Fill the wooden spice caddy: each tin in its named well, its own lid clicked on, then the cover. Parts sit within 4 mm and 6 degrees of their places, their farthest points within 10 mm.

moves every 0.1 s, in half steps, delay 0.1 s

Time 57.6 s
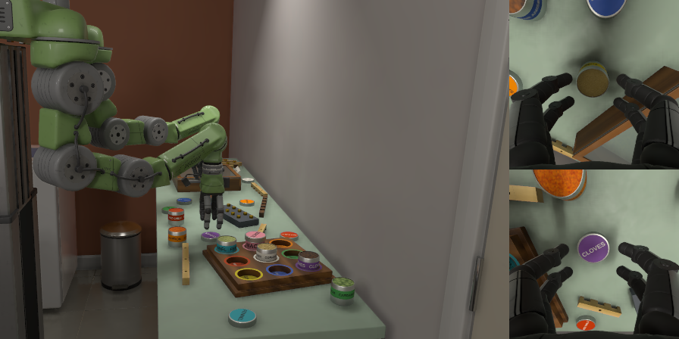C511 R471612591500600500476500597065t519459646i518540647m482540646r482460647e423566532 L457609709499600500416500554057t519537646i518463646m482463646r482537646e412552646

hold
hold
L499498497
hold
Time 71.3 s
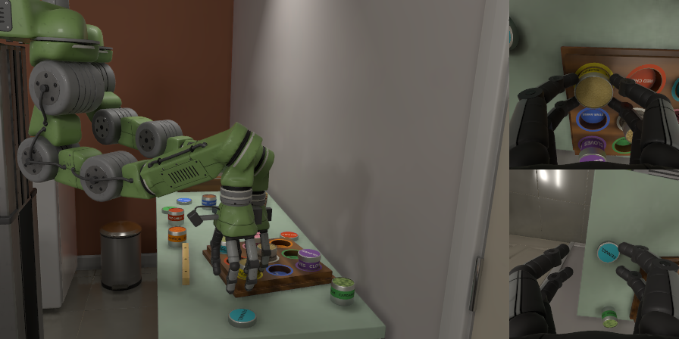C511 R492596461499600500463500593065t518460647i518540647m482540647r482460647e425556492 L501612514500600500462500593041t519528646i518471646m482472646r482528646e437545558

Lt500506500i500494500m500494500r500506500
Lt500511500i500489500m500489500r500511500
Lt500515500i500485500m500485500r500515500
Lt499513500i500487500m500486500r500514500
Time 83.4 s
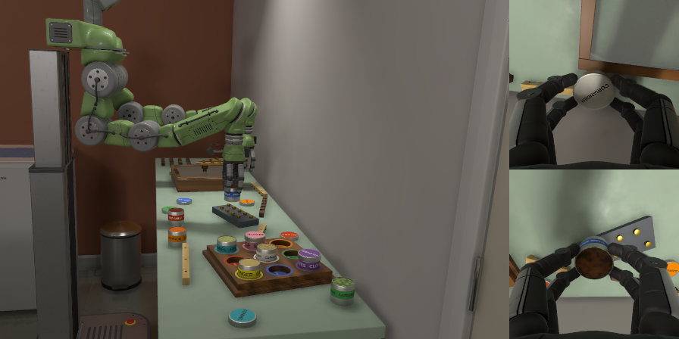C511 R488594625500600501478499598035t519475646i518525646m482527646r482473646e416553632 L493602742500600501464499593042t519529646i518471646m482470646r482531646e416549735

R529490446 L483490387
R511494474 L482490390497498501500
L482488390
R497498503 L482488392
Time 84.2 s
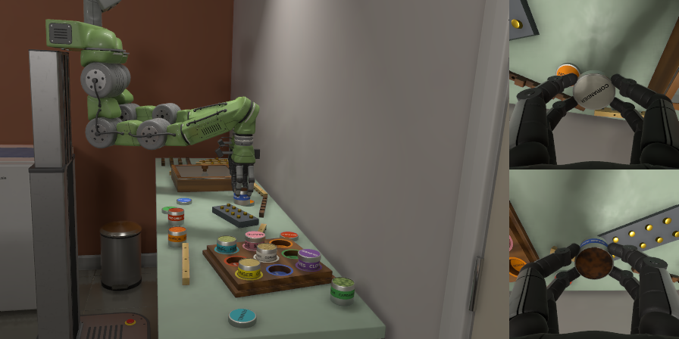C511 R494593616500600500478500598035t519475646i518525646m482527646r482473646e420552629 L488598695500600501463499593042t519529646i518471646m482470646r482531646e415545715

L485490396498498499500e508480450
L486490415
L488492443
L493496472
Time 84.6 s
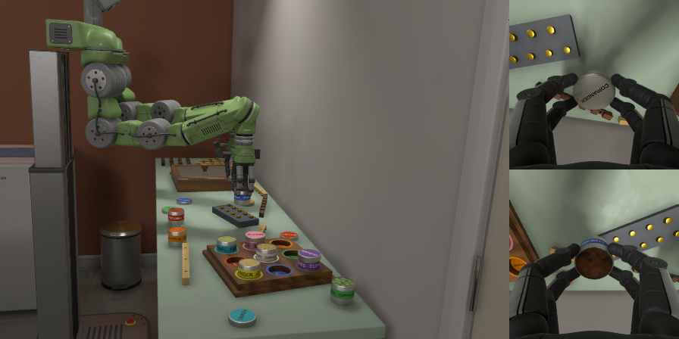C511 R494593615500600500478500598035t519475646i518525646m482527646r482473646e420552629 L486597675500600501462499593042t519529646i518471646m482470646r482531646e416541706

L496498492
Li501512497m501513497r501487497
R497496501 Li501512497m501513497r501487497
Li501512497m501513497r501487497
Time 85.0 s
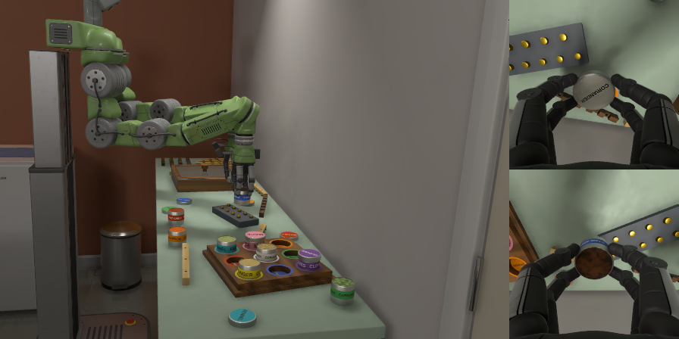C511 R494593616500600500478500598035t519475646i518525646m482527646r482473646e420552629 L486596673500600500462500593042t519529646i518471646m482470646r482531646e416541705

Li501512497m501513497r501487497
L497498503i501512497m501513497r501487497
R497496503 Lt499492498i501512497m501513497r501487497
L498500506i501512497m501513497r501487497
Li501512497m501513497r501487497
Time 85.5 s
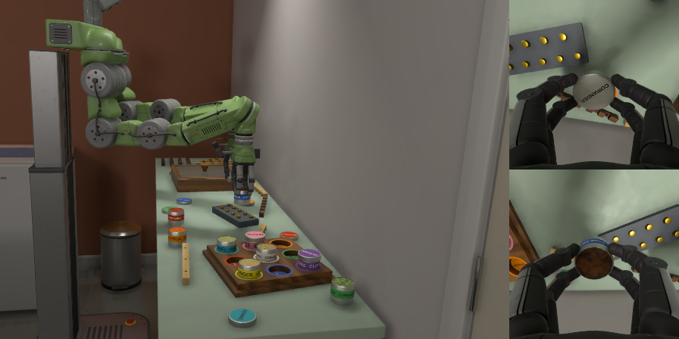C511 R494593616500600500478500598035t519475646i518525646m482527646r482473646e420552629 L486596673500600500462500593042t518529646i518471646m482470646r482531646e416541705

L497498503i501512497m501513497r501487497
Li501512498m501513497r501487497
Li501512498m501513497r501487497 B500499500
Li501512497m501513497r501487497 B500495500
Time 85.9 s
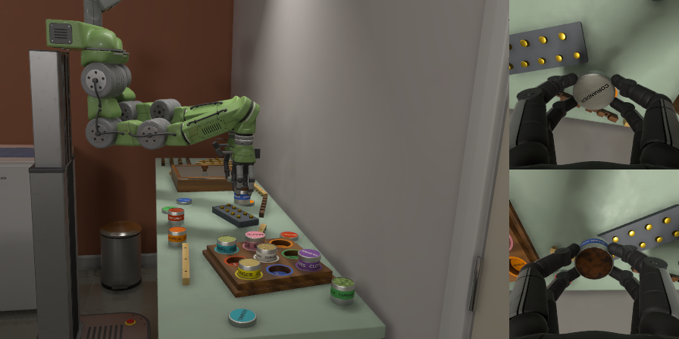C511 R494593616500600500478500598035t519475646i518525646m482527646r482473646e420552629 L486596673500600500462500593042t518529646i518471646m482470646r482531646e416541705

Li502512497m501513497r501487497 B500489500
Li502512497m501513497r501487497 B500482500
Li502512497m501513497r501487497 B499476500
Li502512497m501513497r501487497 B499470500
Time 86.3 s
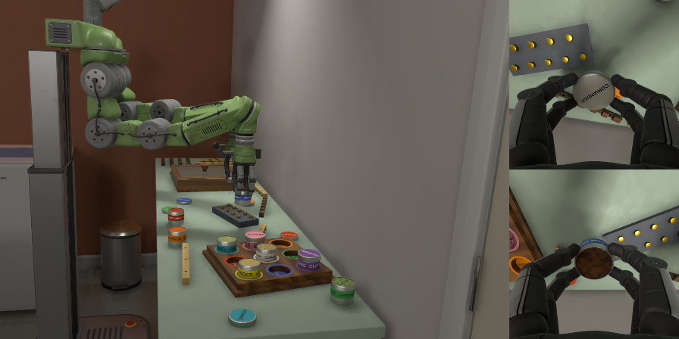C511 R495593610500600500478500598035t519475646i518525646m482527646r482473646e422552623 L487596667500600500462500593042t518529646i518471646m482470646r482531646e417541699

R497500497 Li501512497m501513497r501487497 B499465500
Li501512497m501513497r501487497 B500460500
R497498501 Li501512497m501513497r501487497 B499456500
Li501512497m501513497r501487497 B499451499
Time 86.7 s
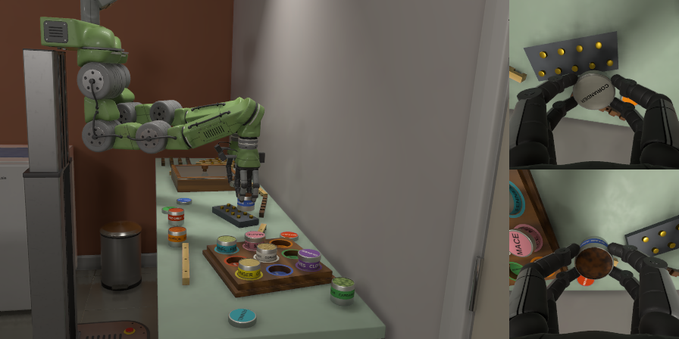C511 R498593594500600500478500598035t519475646i518525646m482527646r482473646e425552607 L490596651500600500462500593042t518529646i518471646m482470646r482531646e420541683

Li501512497m501513497r501487497 B499448499
L496498499i501512497m501513497r501487497 B499444500
Li501512497m501513497r501487497 B499441500
Li501512497m501513497r501487497 B499439500
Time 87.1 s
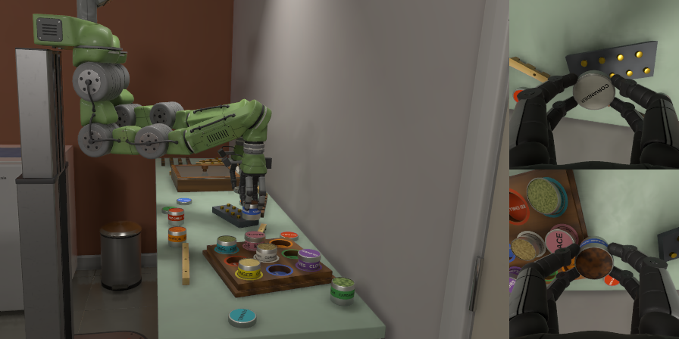C511 R503593571500600500478500598035t519475646i518525646m482527646r482473646e429552585 L495596629500600500462500593042t518529646i518471646m482470646r482531646e425541661

Li501512497m501513497r501487497 B499437499
Li501512497m501513497r501487497 B498436500
Li501512497m501513497r501487497 B498436500
Li501512497m501513497r501487497 B499436500
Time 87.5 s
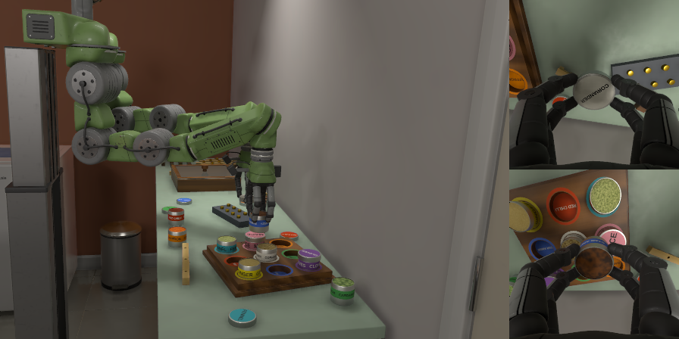C511 R508593545500600500478500598035t519475646i518525646m482527646r482473646e434552559 L500597602500600500463500593042t518529646i518471646m482470646r482531646e430541635

Li501512497m501513497r501487497 B499437499
Li501512497m501513497r501487497 B499438499
Li501512497m501513497r501487497 B499440500
Li501512497m501513497r501487497 B499443500
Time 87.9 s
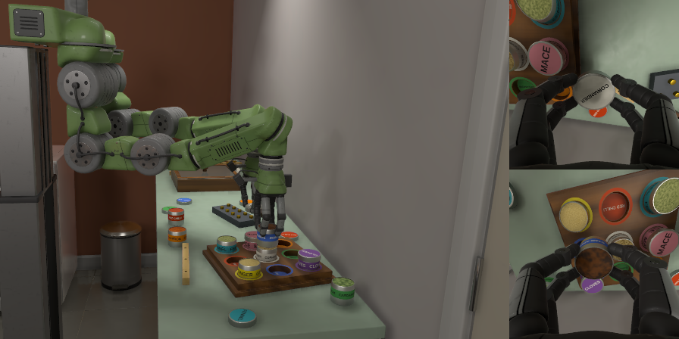C511 R513593520500600500479500598035t519475646i518525646m482527646r482473646e439552533 L505596577500600500463500593042t518529646i518471646m482470646r482531646e435541610

Li501512497m501513497r501487497 B499445500
Rt499509497i501487497m501487497r501514496 Li501512497m501513497r501487497 B499449499
Li501512497m501513497r501487497 B499453500
Li501512497m501513497r501487497 B499457500
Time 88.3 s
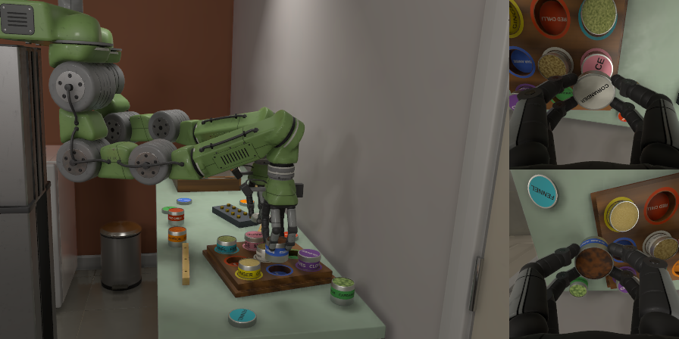C511 R517593498500600500479500598035t518475646i518526647m482527646r482473646e443552512 L509596556500600500463500593042t518529646i518471646m482470646r482531646e439541589

Li501512497m501513497r501487497 B499462500
Li501512497m501513497r501487497 B499468499
Li501512497m501513497r501487497 B499474500
Li501512497m501513497r501487497 B500479500
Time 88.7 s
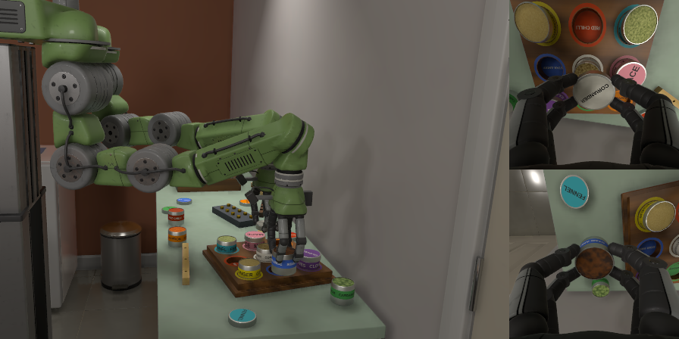C511 R520593484500600500479500598035t518475646i518526647m482527646r482473646e446552499 L512597542500600501463499593042t518529646i518471646m482470646r482531646e442541575

Li501512497m501513497r501487497 B500484500
Li501512497m501513497r501487497 B500491500
Li501512497m501513497r501487497
Li501512497m501513497r501487497
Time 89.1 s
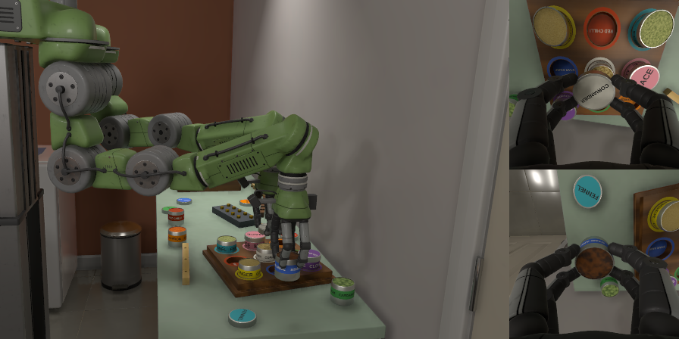C511 R521593480500600500479500598035t518475646i518526647m482527646r482473646e447552494 L513597537500600501463499593042t518529646i518471646m482470646r482531646e443541571

Li501512497m501513497r501487497
Li501512497m501513497r501487497
Li501512497m501513497r501487497
Li501512497m501513497r501487497
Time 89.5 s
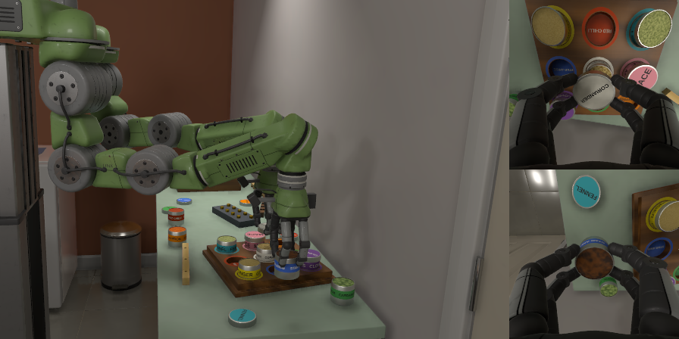C511 R520593481500600500479500598035t518475646i518526647m482527646r482473646e447552494 L512596538500600500463500593042t518529646i518471646m482470646r482531646e443541571

Li501512497m501513497r501487497
Li501512497m501513497r501487497
Li501512497m501513497r501487497
Li501512497m501513497r501487497
